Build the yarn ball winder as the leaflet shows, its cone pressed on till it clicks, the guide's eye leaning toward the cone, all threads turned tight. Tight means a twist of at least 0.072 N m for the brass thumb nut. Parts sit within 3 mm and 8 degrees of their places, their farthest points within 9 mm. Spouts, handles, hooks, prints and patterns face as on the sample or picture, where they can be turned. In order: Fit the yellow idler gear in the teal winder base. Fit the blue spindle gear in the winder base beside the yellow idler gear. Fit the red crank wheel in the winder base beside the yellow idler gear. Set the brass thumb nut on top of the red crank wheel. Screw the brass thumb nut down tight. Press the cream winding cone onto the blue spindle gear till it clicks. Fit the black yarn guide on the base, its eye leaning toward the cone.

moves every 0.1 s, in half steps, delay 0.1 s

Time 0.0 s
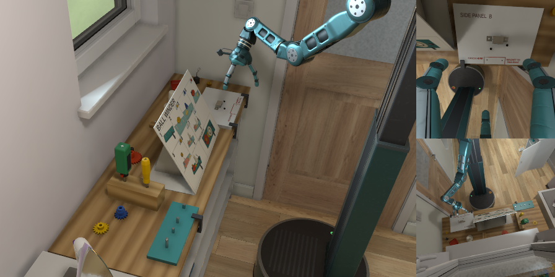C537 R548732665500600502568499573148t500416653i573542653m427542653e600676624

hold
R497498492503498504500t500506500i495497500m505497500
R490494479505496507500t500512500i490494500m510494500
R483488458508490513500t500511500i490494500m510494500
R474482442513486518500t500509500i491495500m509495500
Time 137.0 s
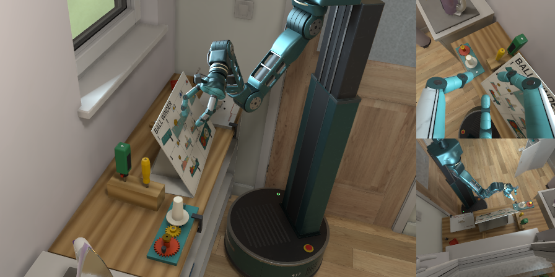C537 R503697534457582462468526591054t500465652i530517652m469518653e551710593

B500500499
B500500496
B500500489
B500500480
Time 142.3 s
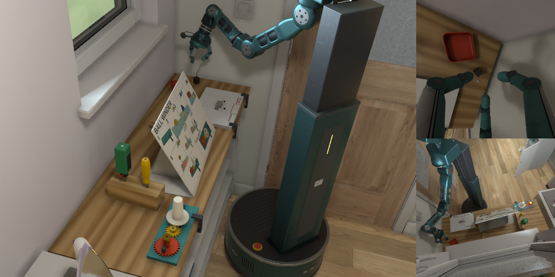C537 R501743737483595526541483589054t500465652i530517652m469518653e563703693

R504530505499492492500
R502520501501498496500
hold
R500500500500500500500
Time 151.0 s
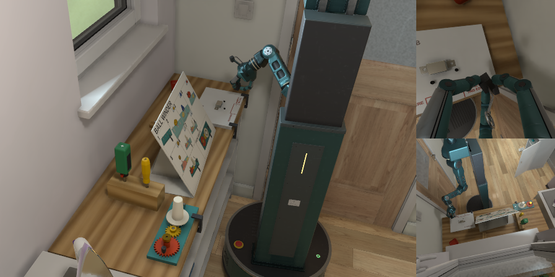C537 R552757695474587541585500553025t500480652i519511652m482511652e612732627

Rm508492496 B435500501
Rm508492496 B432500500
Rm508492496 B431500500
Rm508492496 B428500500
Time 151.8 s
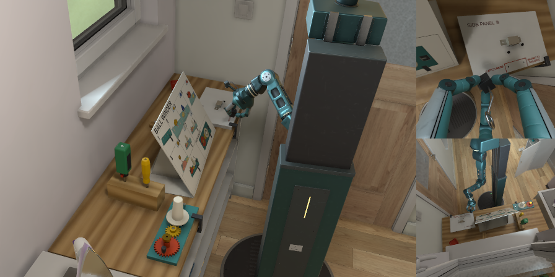C537 R544758636474587541585500553025t500480652i519511652m482511652e604732569

Rm508491496 B430500500
Rm508491496 B432500500
Rm508491496 B435500500
Rm508491496 B438500500
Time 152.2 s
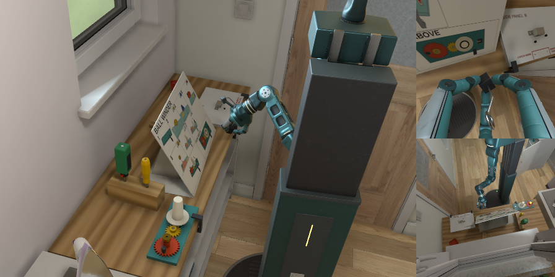C537 R540757606474587541585500553025t500480652i519511652m482511652e600732538

Rm508491496 B442500501
Rm508491496 B447500501
Rm508491495 B452500500
Rm508491495 B457500500
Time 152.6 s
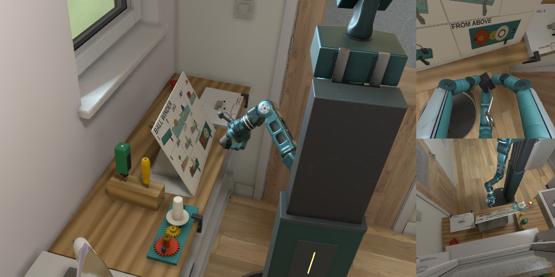C537 R536757580474587541585500553025t500480652i519511652m482511652e597732513

Rm508491495 B463500500
Rm508492496 B470500500
Rm508492496 B476500500
Rm508491496 B483500500
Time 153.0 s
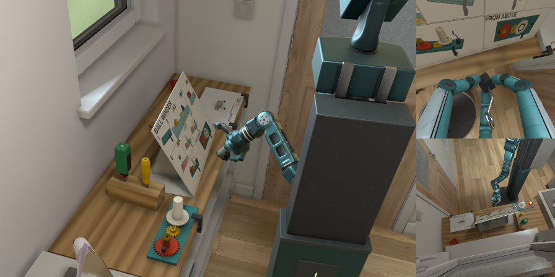C537 R534757564474587541585500553025t500480652i519511652m482511652e595732497

Rm508491495 B490500500
Rm508491495
Rm508491495
Rm508491496
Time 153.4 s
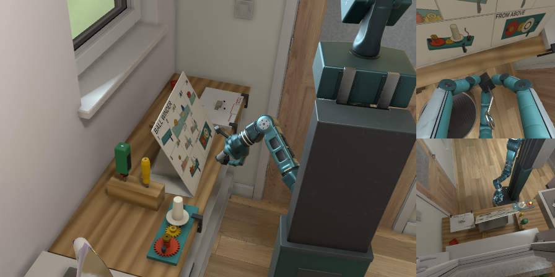C537 R534757559474587541585500553025t500480652i519511652m482511652e594732492

Rm508491496
Rm508491496
Rm508491495
Rm508491495
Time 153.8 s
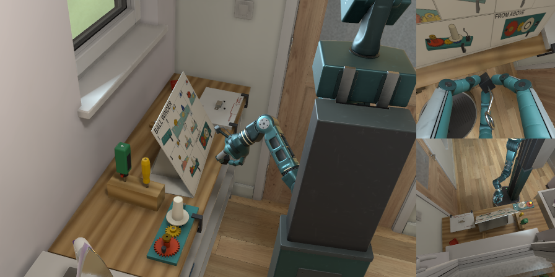C537 R534757559474587541585500553025t500480652i519511652m482511652e594732492

Rm508491495
Rm508491496
Rm508491496
R498500496m508491496
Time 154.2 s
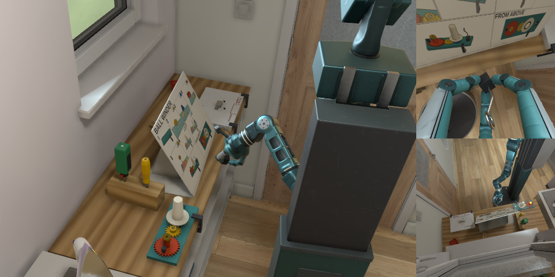C537 R534757559474587541585500553025t500480652i519511652m482511652e594732492

R488498482498502500500m508491495
R475496464m508491495
R463496445496504498500m508491495
R451496429494504496500m508491495
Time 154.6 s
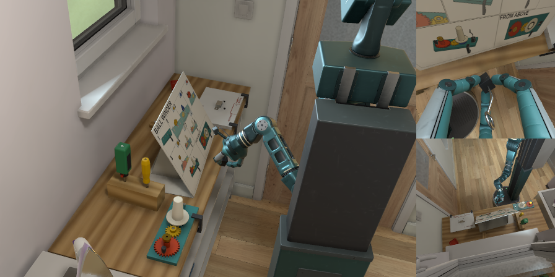C537 R531757556474588541585501553025t500480652i519511652m482511652e595732490

R444498419494504494500m508491495
R440498415496506492500m508491496
R440498415496508492500m508491496
R438498417494510492500m508491495
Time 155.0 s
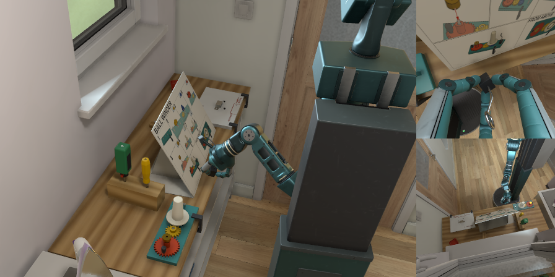C537 R520757539480590538587498549025t500480652i519511652m482511652e594732488

R436502417490514488500t499509496i493496497m510490494
R435502423486516484500t499510495i492495496m511489493
R439502433484520482500m511489493
R445502445484522480500m511489494
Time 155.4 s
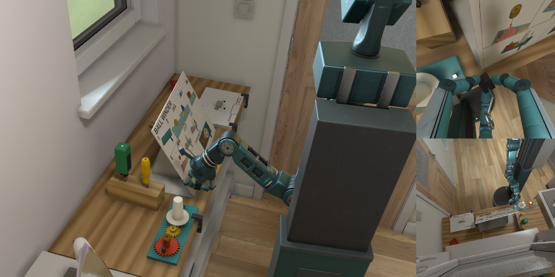C537 R507757521492594534591493541025t500480652i518511652m482510652e583730490

R455506459486522480500t499510496i492495496m510489494
R467510473488520482500t499510496m510489494
R482520486492514490500t499509497i494496498m508490495
R492524494496506496500t499508497i497498499m507491496
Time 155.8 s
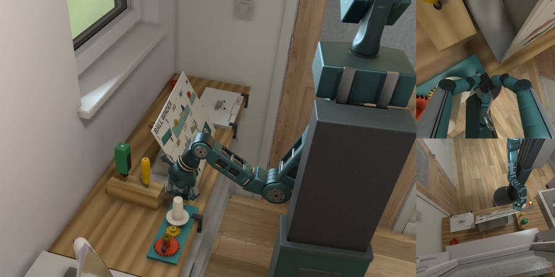C537 R497759512511596524595482527024t500480652i518510652m482510652e567726491

R498516500m508491496
Ri496497498m508491495
Rm508491495
Rm508491495
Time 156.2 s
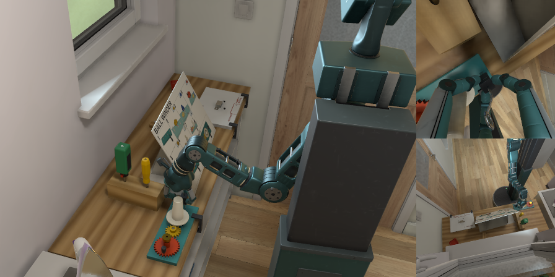C537 R496762511514597522595481524025t500480652i518511652m482511652e566725491

Rm508491495
Rm508491495
Rm508491495
Rm508491495
Rm508491496
Rm508491496
R500502500t499510496i493496497m510490495
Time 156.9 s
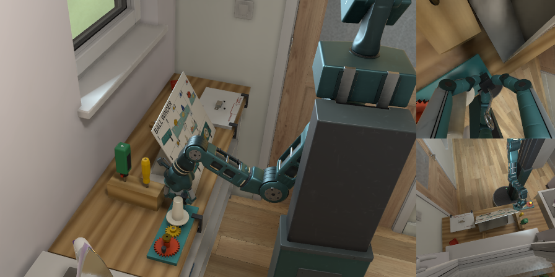C537 R496762511514597522595481524025t500480652i518511652m482511652e566725491

R502506500498502502500t499513494i488493494m514487491
R502508502498502504500t499513494i487492494m515487491
R502510502498502504500t499513494m515486491
R502510500t499513494i488493494m514487491
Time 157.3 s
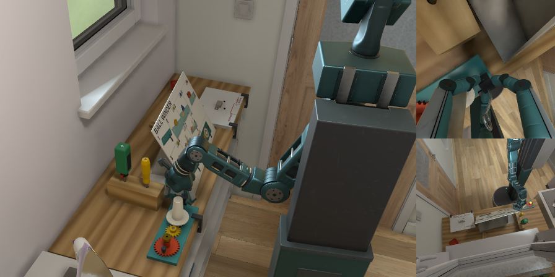C537 R496763511512597521596483524024t500480652i517510651m482510652e567726491

R500510500t499513494i489493494m514487491
R500510500m514486491
R500512500m514486491
R500512500t499514494m514486492
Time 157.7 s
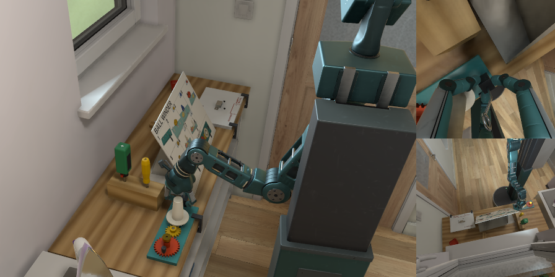C537 R496765511512597520596484523024t500480652i517510651m482510652e568726491

R502512500t499515493i487492494m516485490
R502514500t499517492i485491492m518484488
R502516500t499519490i483489490m520483486
R502516500t499518490m520483486
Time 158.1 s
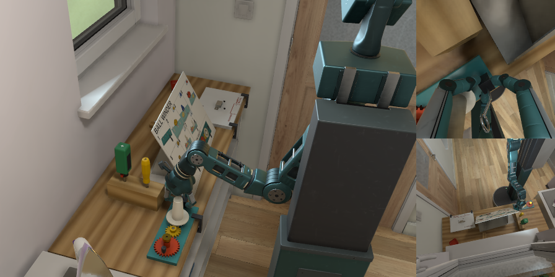C537 R496767511511597520596484523023t500480652i517510651m482510652e568726491

R502518500t499518490i483490491m520483486
R502518500500500500500t499518491m519483487
R502520500t499517492i484490492m519483488
R502520500t499518492m519483488
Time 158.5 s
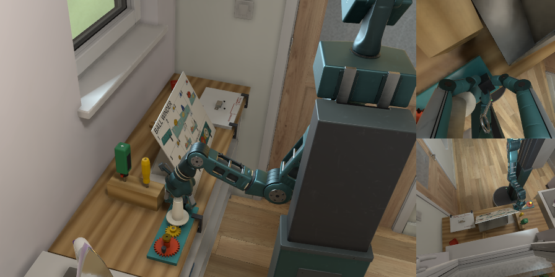C537 R496769511511597521596484523023t500481651i517510650m482510651e569727491

R502520500t499518491m519483487
R502520500t499518491m519483487
R498500500500500500500t499517491m519483487
R500500500500500498500t500517492i480489489
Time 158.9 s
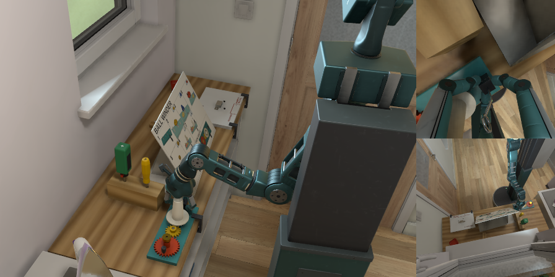C537 R496770511510597520596485523023t500481651i517510651m482510651e570727491

hold
hold
hold
hold
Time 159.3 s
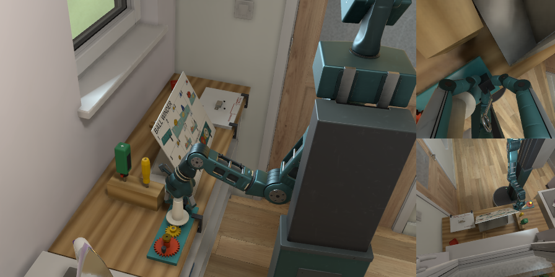C537 R496770511511597520596484523023t500480652i517510651m482510651e569727491

R500502498t500515493i483490491m519489490
R500500498t500506498i493496497m508495497
Rt500499500i500500501m500500501
R500496498t500499500i501500500m499500500
R500482498t500498499i501501499m499501499
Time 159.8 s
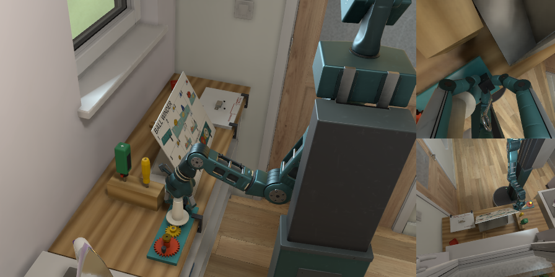C537 R496770511511597520596484523025t500479652i517510652m482511652e569727491

R500464500t500499499i501501499m499501499
R500448500t500496499i503502499m497502499
R500440500t500495501i505503501m496502500
R500436500m496502501
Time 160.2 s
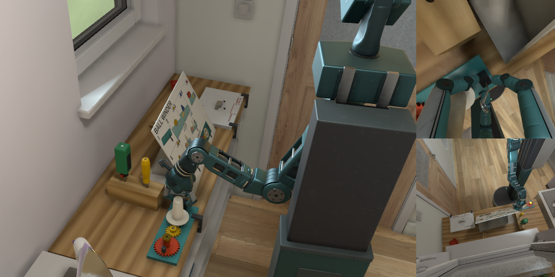C537 R496763511511597520596484523029t500477651i519511651m480512651e568726491

R502438500i503502501
R506440498500500502500t500499500i502501501
R518446496500498506500t500499500
R546456489500496516500
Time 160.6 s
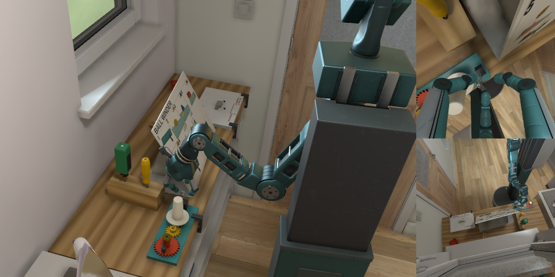C537 R497749511510597521596485524038t500473652i523514652m476514652e564724492

R568468485498496524500
R566478485498496522500
R548486489500496516500
R522494494
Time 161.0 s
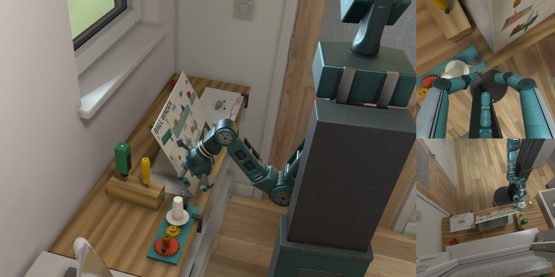C537 R506742508497598520597498526039t500472652i524514653m476514652e576729490

R504500498
hold
hold
hold
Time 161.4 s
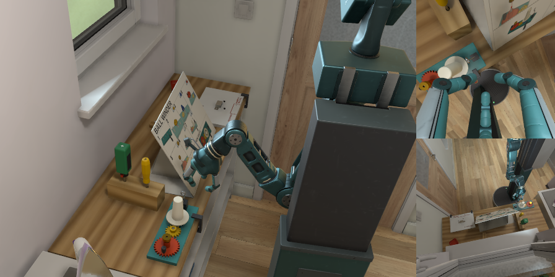C537 R510741507491598520596503528039t500472652i524514653m476514652e580730489

hold
hold
hold
hold
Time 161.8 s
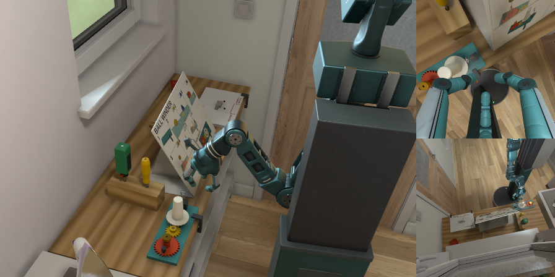C537 R511741507492598520596503528039t500472652i524514653m476514652e580730489

hold
hold
hold
hold
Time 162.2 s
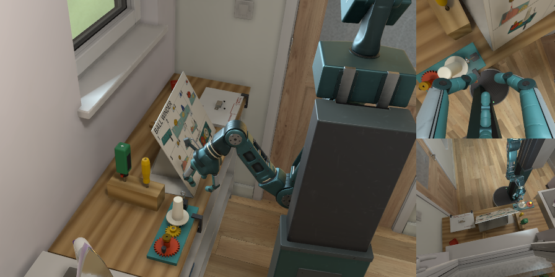C537 R511741507492598520596502528039t500472652i524514653m476514652e580730489

hold
hold
hold
hold
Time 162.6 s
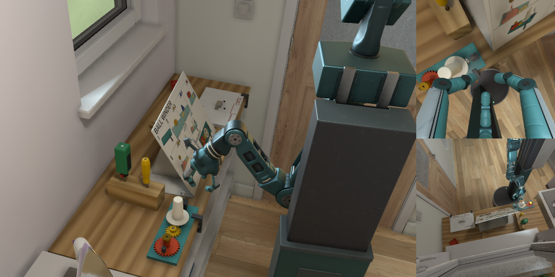C537 R511741507492598520596502528039t500472652i524514653m476514652e580730489

hold
hold
hold
hold
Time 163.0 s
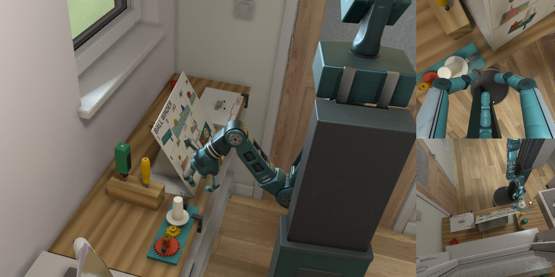C537 R511741507492598520596502528039t500472652i524514653m476514652e580730489

done
